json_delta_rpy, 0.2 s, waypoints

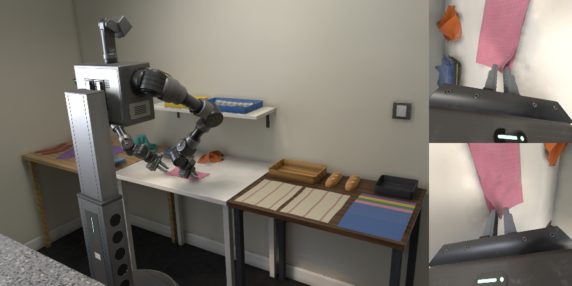R 443 -106 832, 66 8 -74, 74 5 67, 14. L 429 120 832, 66 -20 -72, -74 -5 -67, 14. Base. Camera -1066 -1552 1645, 73 62 -29, 63 -77 -6

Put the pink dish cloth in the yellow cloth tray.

{"right": {"position": {"x": -7.9, "y": -0.7, "z": 2.9}, "rotation": {"roll": -0.1, "pitch": 0.3, "yaw": 0.0}, "grip": 0.15}, "left": {"position": {"x": -8.1, "y": 0.3, "z": 1.9}, "rotation": {"roll": -0.1, "pitch": 0.5, "yaw": 0.0}}}
